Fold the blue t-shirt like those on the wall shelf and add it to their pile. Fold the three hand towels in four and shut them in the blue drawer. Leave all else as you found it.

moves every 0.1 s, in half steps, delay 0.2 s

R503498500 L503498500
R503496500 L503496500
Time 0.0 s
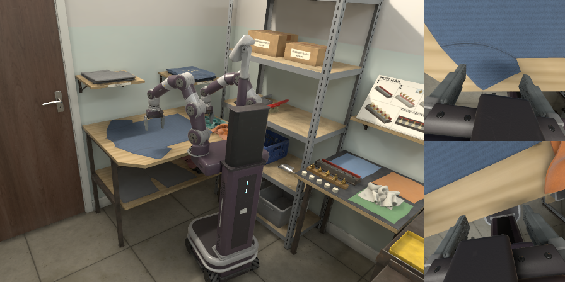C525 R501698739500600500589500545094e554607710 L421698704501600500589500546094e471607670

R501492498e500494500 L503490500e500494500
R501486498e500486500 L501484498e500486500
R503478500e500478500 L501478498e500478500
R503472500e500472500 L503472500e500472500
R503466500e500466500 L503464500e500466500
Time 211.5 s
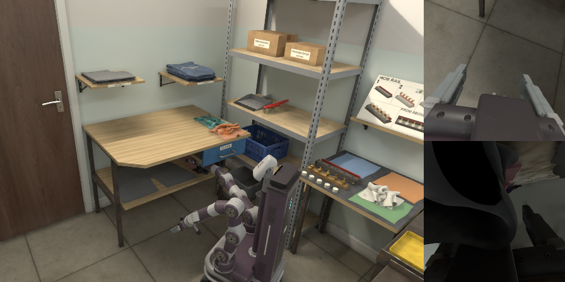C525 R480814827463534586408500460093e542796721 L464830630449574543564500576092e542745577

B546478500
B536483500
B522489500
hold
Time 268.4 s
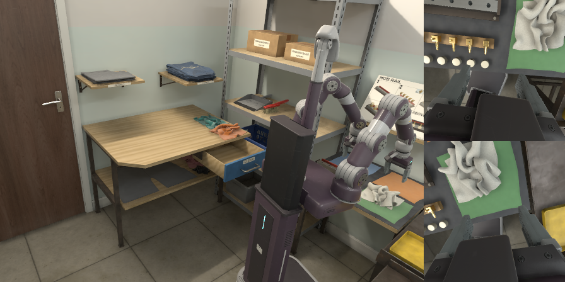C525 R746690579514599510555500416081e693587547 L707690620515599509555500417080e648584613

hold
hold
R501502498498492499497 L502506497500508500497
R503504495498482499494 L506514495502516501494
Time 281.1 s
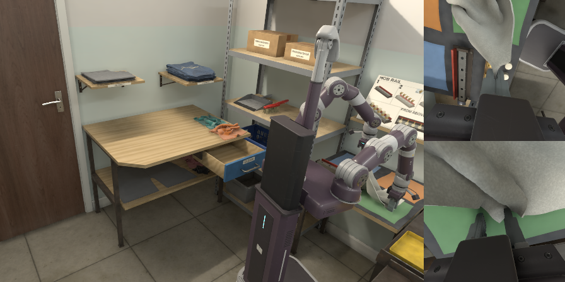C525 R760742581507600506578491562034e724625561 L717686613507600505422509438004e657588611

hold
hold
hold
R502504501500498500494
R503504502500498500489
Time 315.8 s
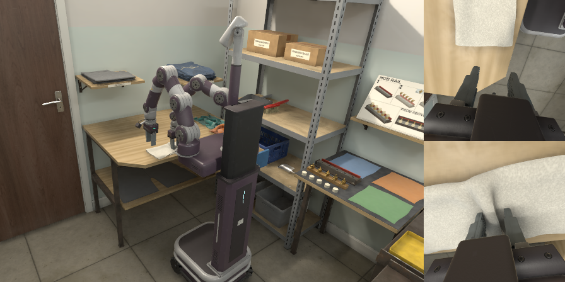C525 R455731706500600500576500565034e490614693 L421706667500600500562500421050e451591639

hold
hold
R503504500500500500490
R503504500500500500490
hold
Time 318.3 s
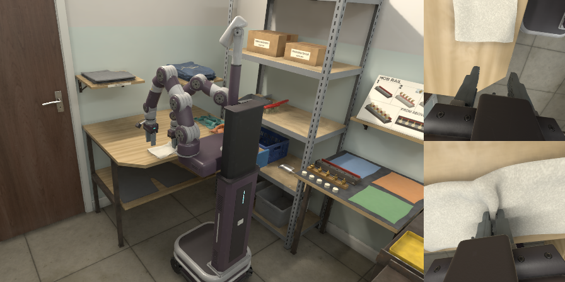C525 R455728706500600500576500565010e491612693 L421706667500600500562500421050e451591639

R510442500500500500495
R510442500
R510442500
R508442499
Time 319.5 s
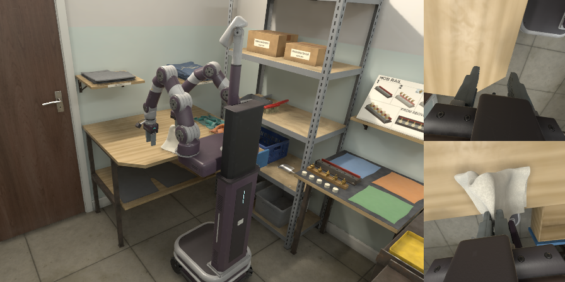C525 R460694706499600501576500565009e511591687 L421706667500600500562500421050e451591639

R507456500
R504468501
R503484500
R503492500
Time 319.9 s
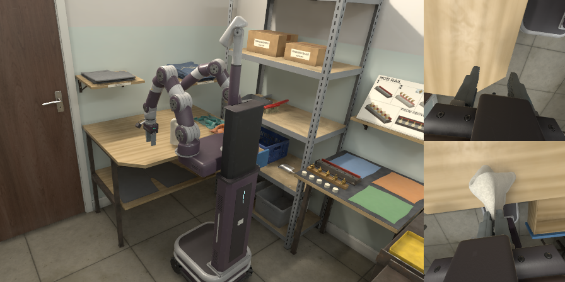C525 R461684706499600501576500565009e516588685 L421706667500600500562500421050e451591639

hold
R503498500500500500500
hold
hold
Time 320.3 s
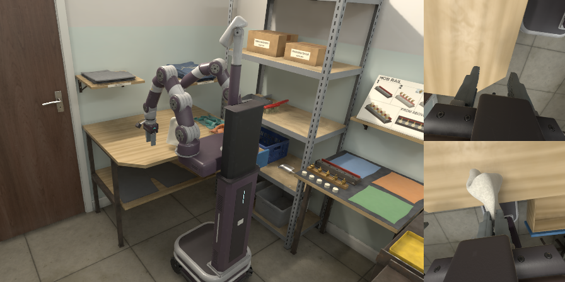C525 R461682706500600500576500565009e516588685 L421706667500600500562500421050e451591639

hold
hold
hold
hold
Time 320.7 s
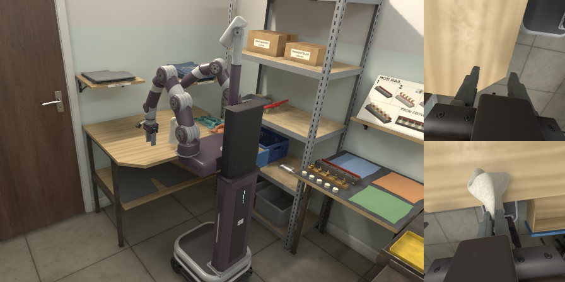C525 R461682706500600500576500565009e516588685 L421706667500600500562500421050e451591639

hold
hold
hold
hold
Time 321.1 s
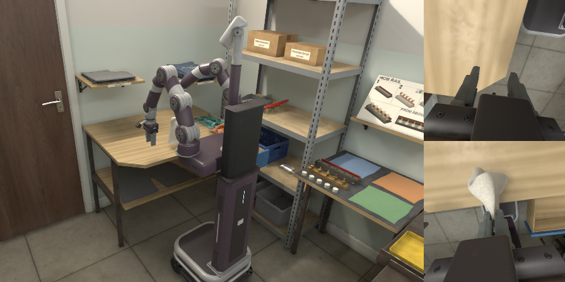C525 R461682706500600500576500565009e516588685 L421706667500600500562500421050e451591639

hold
hold
hold
hold
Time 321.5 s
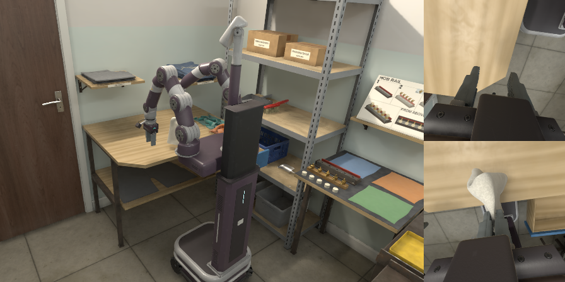C525 R461682706500600500576500565009e516588685 L421706667500600500562500421050e451591639

hold
hold
hold
hold
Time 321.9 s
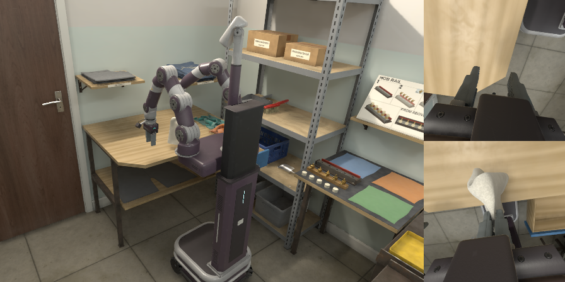C525 R461682706500600500576500565009e516588685 L421706667500600500562500421050e451591639

hold
hold
hold
hold
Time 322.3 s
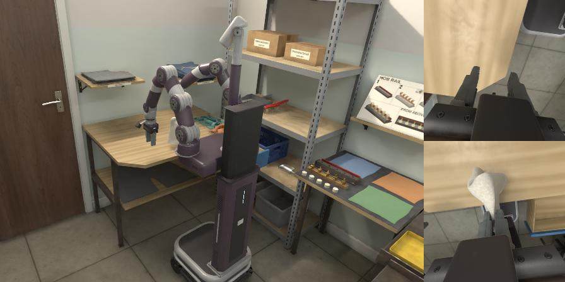C525 R461682706500600500576500565009e516588685 L421706667500600500562500421050e451591639

hold
hold
hold
hold
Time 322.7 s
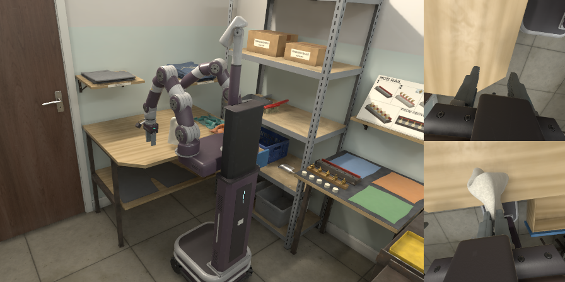C525 R461682706500600500576500565009e516588685 L421706667500600500562500421050e451591639

hold
hold
hold
hold
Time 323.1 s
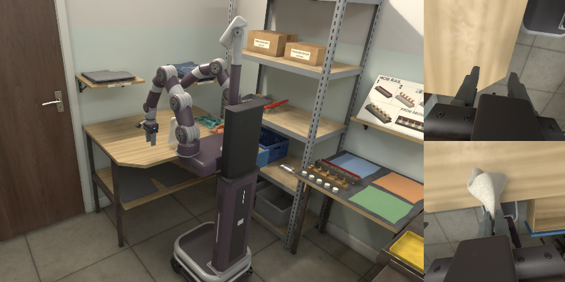C525 R461682706500600500576500565009e516588685 L421706667500600500562500421050e451591639

hold
hold
hold
hold
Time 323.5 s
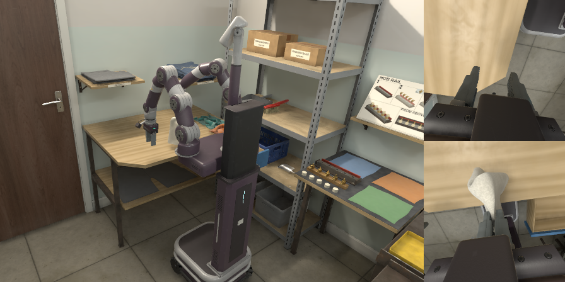C525 R461682706500600500576500565009e516588685 L421706667500600500562500421050e451591639

hold
hold
B496498499
B487494498
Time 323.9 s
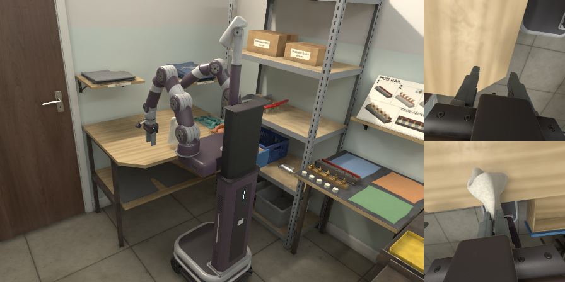C525 R461682706500600500576500565009e516588685 L421706667500600500562500421050e451591639

B474487495
B461481493
B451477491
B446475490
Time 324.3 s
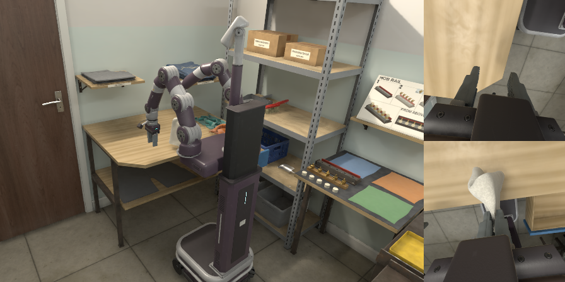C525 R469683704500600500576500565009e527587681 L428707665500600500561500421050e461591635

B445474489
B447475490
B454478491
B463483493
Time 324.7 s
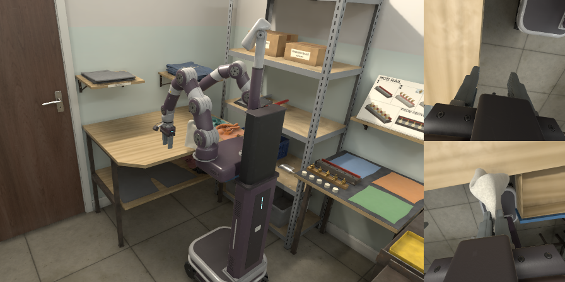C525 R495682695500600500578500563009e551588671 L454706657500600500559500419050e484591627

B475488495
B488494498
L493502503500500500500
hold
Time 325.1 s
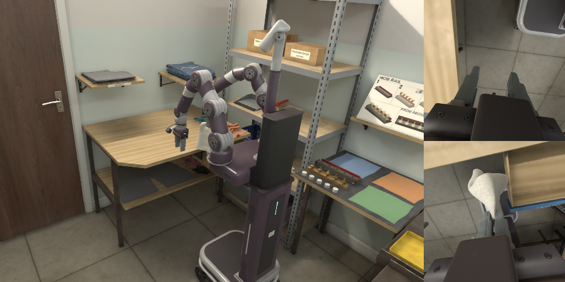C525 R511682690499600501579500561009e564588666 L469705653499600500557501418050e496591623

hold
hold
hold
L504498498
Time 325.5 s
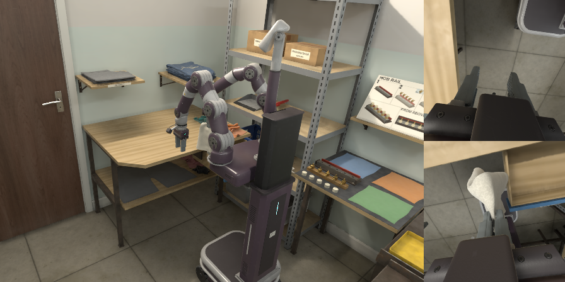C525 R510682691500600500579500561009e563588666 L467706653500600500557500418050e496591623

hold
hold
hold
hold
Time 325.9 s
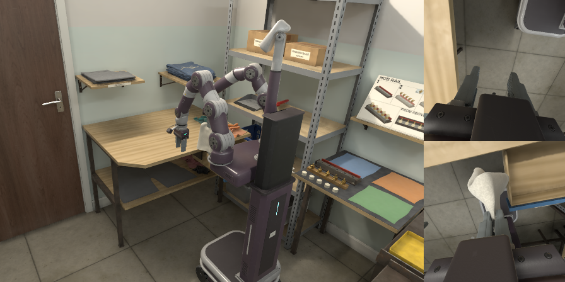C525 R510682690500600500579500561009e563588666 L468706653499600500557500418050e496591623

hold
hold
hold
hold
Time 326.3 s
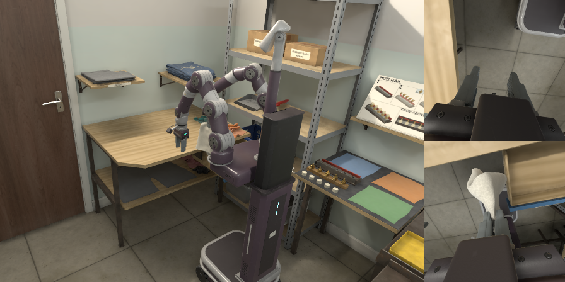C525 R510682690500600500579500561009e564588666 L468706653499600500557500418050e496591623

hold
hold
hold
hold
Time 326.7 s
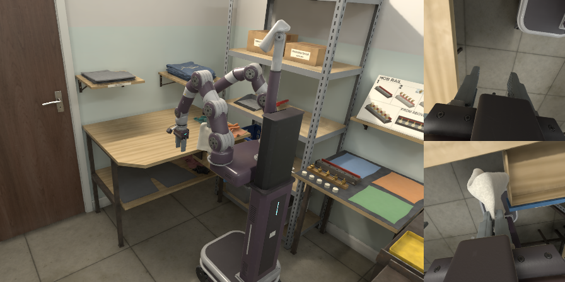C525 R510682690500600500579500561009e563588666 L468706653499600500557500418050e496591623

hold
hold
hold
R502510501
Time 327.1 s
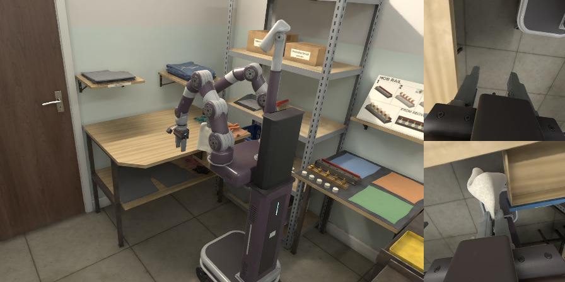C525 R510682690500600500579500561009e563588666 L468706653499600500557500418050e496591623

R502526501
R500542503
R499550504500500500500
R501552506
